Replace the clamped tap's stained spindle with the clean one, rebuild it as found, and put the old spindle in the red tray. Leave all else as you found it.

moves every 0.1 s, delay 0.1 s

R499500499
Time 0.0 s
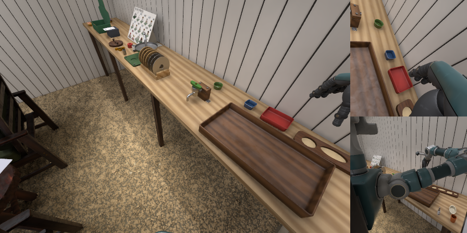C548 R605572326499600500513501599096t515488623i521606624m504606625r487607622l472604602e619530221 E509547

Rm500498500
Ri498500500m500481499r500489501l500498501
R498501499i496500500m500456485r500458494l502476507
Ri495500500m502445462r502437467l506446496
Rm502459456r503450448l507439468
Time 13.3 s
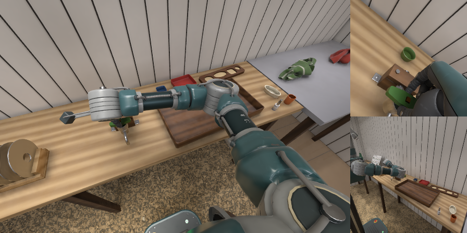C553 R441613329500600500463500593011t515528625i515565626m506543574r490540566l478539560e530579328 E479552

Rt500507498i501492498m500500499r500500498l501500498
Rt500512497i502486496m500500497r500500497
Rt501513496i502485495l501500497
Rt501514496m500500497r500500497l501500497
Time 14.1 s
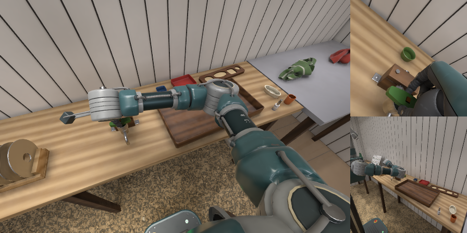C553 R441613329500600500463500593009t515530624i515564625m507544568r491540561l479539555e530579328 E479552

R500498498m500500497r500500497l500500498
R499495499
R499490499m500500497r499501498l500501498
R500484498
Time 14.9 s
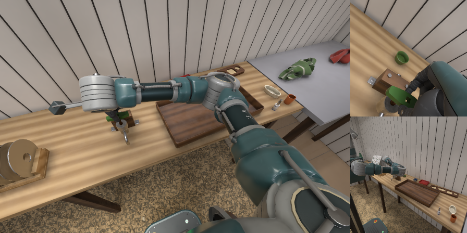C553 R444600327500600500468500595009t515530624i515564625m507545563r490541557l478541551e530572330 E479552

R530504481500517500500r500502499l500501500e510472505
R529522480500520500500e508477504
R525538483500521499500e500482502
R520547486500521499500e496487502
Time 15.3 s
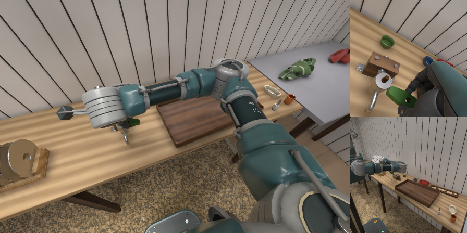C553 R456607320500600500494500600009t515530624i515564625m507545562r490543556l478542551e532564331 E479552

R517550488500522500500e490489501
R516549489500522500500e486493500
R513546491500521500500e483496499
R508542494500519500500e483498499
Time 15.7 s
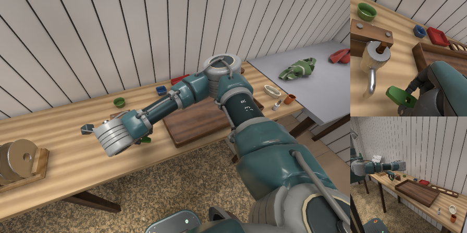C553 R464628316500600500526500597009t515530624i515564625m507545562r490543556l478542551e527563331 E479552

R503533497500514500500e485501498
R501524498500509500500e492506498
R500515499e498504499
R499508499500501500500t501511497i502488496
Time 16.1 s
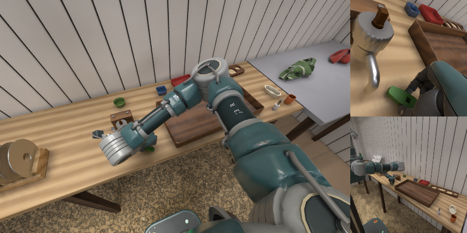C553 R465639315500600500540500592009t515530624i515564625m507545562r490543556l478542551e522566330 E479552

R499503499t501504499i501495499
Rt500499500i500501500
R500500499t500499500
Rt500499500i500502500
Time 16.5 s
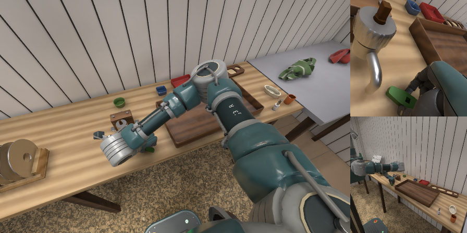C553 R465639315500600500540500592012t515528624i515565626m507545562r490543556l478542551e522566330 E479552

Rt500498500i500502500
Rt500495500i500505500m500500501r500500501l500500501
Rt500494500i500506500m500499506r500498504l501498503
Rt500495500i500505500m500500507r500499503l500499503
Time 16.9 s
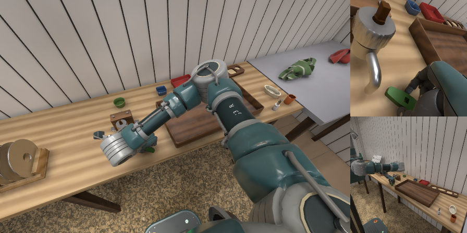C553 R465639315500600500540500592018t515524624i515570625m507544564r490542557l478541552e522566330 E479552

Rm500500506r500498506l501498505
R499500499m499500506
R499498499t500493500i500506500r500500504l500500503
R499494499t500490500i500509500m500500502r500500502l500500502
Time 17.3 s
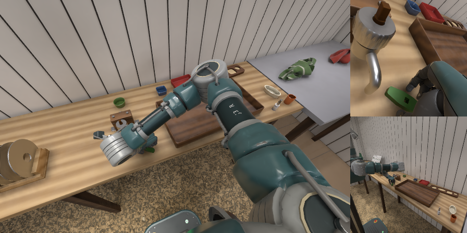C553 R465639315500600500540500592024t515520624i515574626m506544572r490540563l479539557e522566330 E479552

R497485500500502500500m500500502r500500502l500500502e499482502
R492475503500505500500r500500502e493468502
R485465507500509500500
R479460511500513500500r500500501
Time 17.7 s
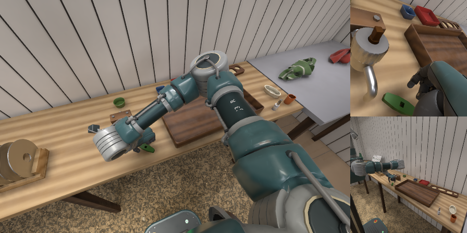C553 R462629317500600500546500589036t515512624i515581626m506544574r490541566l478539559e519558330 E479552

R475457514500516500500e476451493
R473456515500517500500e471436488
R472455514500517500500e473441484
R473457514500517500500e476453482
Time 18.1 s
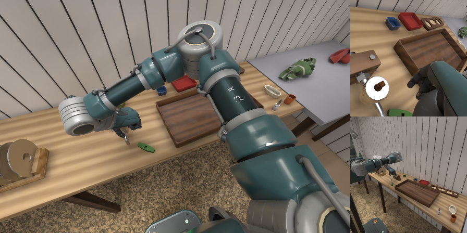C553 R451610323500600500566500575036t515511624i515581626m506544574r490540566l478539559e509538326 E479552

R476465514500517500500e475458479
R479476511500517500500e477474482
R486497507500517500500e482500492
R493518504500517500500e488524502
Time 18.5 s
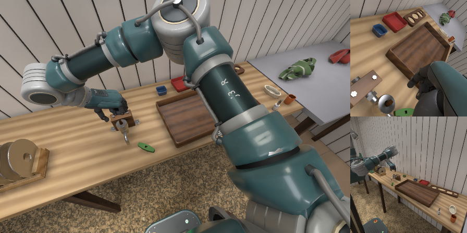C553 R442600329500600500583500556036t515511624i515581626m506544574r490540566l478539559e499530320 E479552

R498532502500516500500e493538507
R500536500501515500500e496540506
R501531498501511500500e497535504
R501524498501506500500t500503500i500498500e500527503
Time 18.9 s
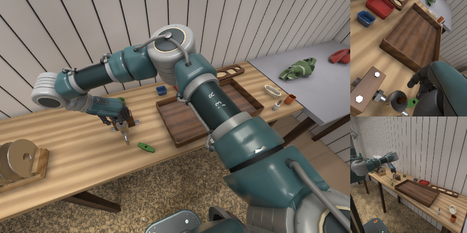C553 R441613329501600500593499537036t515511624i515581626m506544574r490540566l478539559e496546321 E479552

R501515499500503500500t500504500i500497500e501517502
R500509499t501511499i501490499m500500498r500500498l501500499e501510501
Rt500501500i500498500m500499500r499500500l501500500e500504502
Rt500499500i500501500m500500501r500500501
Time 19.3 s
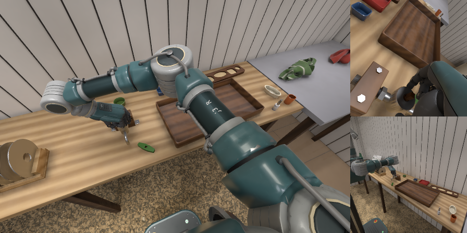C553 R442618329501600500594500535028t515518624i515577625m506543574r490540565l479539559e497554322 E479552

Rm500500501r500500501
Rt500501500i500498500
R500501499t500505500i500495500
Ri500499500
Rt500504500i500501500
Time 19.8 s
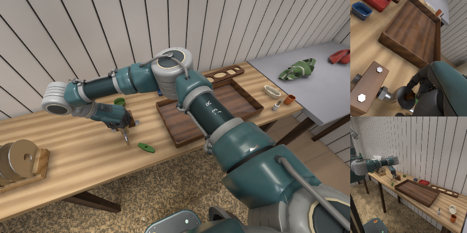C553 R442618329501600500594500535027t515518624i515577626m506544574r490540566l479539559e497555322 E479552

Rt500503500i500501500
Rt500503500
Rt500503500
Rt500503500
Ri500495500
Rt500511498i501486498m500500497r500500498l500500498
Rt501519495i502479496r500500497
Rt502521494i503478495m500500497r500500497l500500497
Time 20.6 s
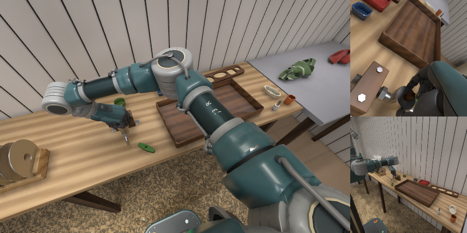C553 R442618329501600500594500535021t515523624i515576625m506544573r490540565l479539558e497555322 E479552

Rt502523493i503477494m500500497r500500497
Rm500500497r500500497l501501498
Rt502522494m500500497r500500497l501501498
Rm500500497r500500497l500501498
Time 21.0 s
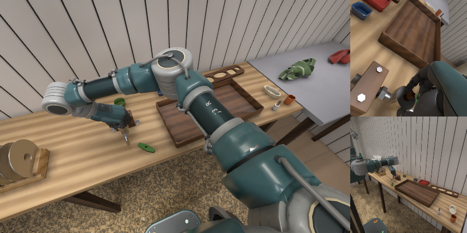C553 R442618329501600500594500535020t515524624i515575625m506544569r490540561l479540555e497555322 E479552

hold
R500500500500499500500m500500497r500501497l500500498
R500500500500494500500e501488500
R501500500501486500500m500500497l500501498
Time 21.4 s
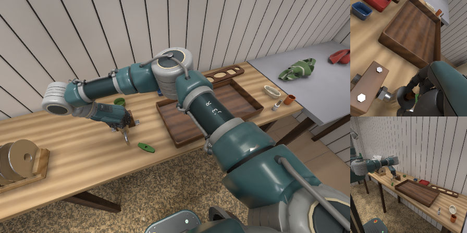C553 R442618329501600499593500536020t515524624i515575625m506544565r490541558l479541553e497553322 E479552

R500500500501469500500
R500500501500454500500m500501498r499501499l500501499e519475507
R499500500500446500500
R498500500500444500500
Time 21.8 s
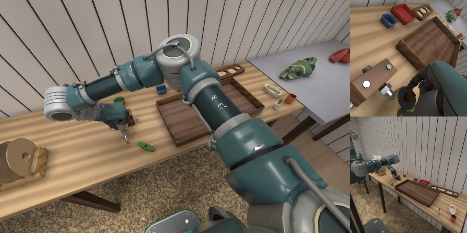C553 R442617329500600500564500577021t514524624i515575625m506544563r490542557l478542551e504546325 E479552

R498500500500444500500t505523494r500501499e538479509
R497500500500444500500
R497500500501443500500e547484507
R497500500501443500500
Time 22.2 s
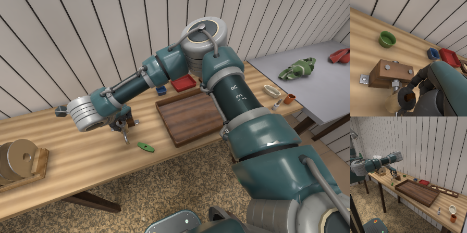C553 R442617329501600499489501599021t513523624i514574625m506545562r490543556l478542551e520540329 E479552

R496500499500443500500e548488502
R496500499500444501500e543489499
R496500498500451501500t505524493i503480495
R496501497500460501500
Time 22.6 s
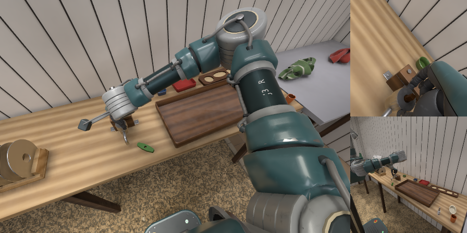C553 R441617329501600500421501561022t514522625i515573625m506545562r490543556l478542551e536537330 E479552

R496501497499464501500
R497501497499467501500
R497501496500470501500e503492498
R497501496500473501500e505505501
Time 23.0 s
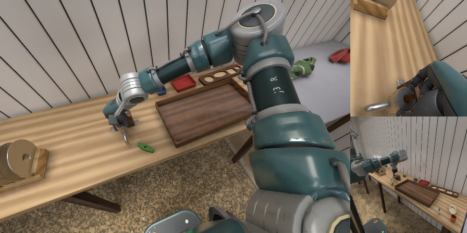C553 R442617329501600500401501516022t515522624i515573625m506545562r490543556l478542551e539534329 E479552

R497501496499473501500e507521504
R497501496499471500500
R497501496499465500500
R498501495499461500500
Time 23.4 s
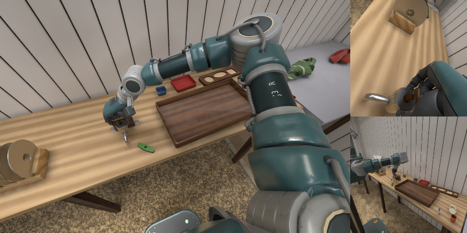C553 R441617329501600501403502475022t515521624i515573625m506545562r490543556l478542551e540547331 E479552

R498501495499456500500e480529503
R498501495499449500500e465520501
R499501495498444500500e455514498
R499501495498443499500e446509495
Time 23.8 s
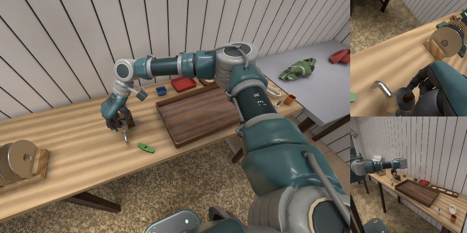C553 R441617329500600501440501420022t516522624i515573625m506545562r490543556l478542551e528557331 E479552

R499501495499443499500e444501491
R500501495499443499500e443499488
R500501496499444499500e446495485
R500501496499444499500t501524493i502482496
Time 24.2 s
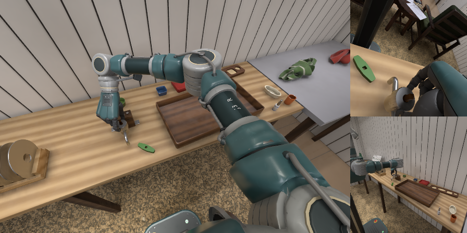C553 R441616329499600501517501401022t517522624i515573625m506545562r490543556l478542551e507557326 E479552

R500501497500455499500t500511498i501491499
R500501497500472498500t499500500i500499500
R501501497500486499500t499498500i501500500
Rt499498500i500501500
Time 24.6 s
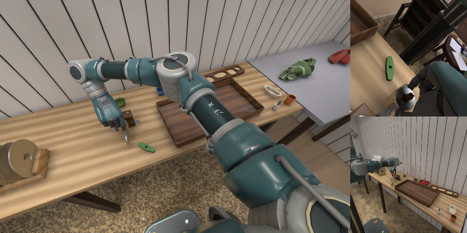C553 R441617329500600500566500425024t517520625i514574625m506545562r490543556l478542551e498557323 E479552

Rt499499500i500502500
R500501499500500499500t500498500i500504500
Rt499492500i500507500m500499505r500498503l500500502
Rm500498507r500498506l501498505
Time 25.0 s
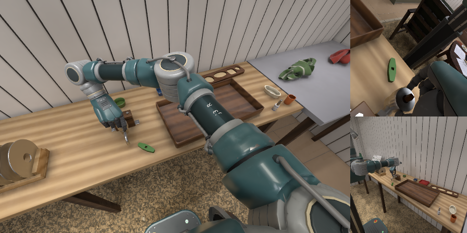C553 R442617329500600500568500426028t516517625i514577625m506545563r490543556l478542551e497557322 E479552

Rt499495500m500498507r500499505l500499503
Rm500500506r500500503l501498505
R500500500500504500500m500501505r500500502
R501500500500511500500t500501500r500500502e504494503
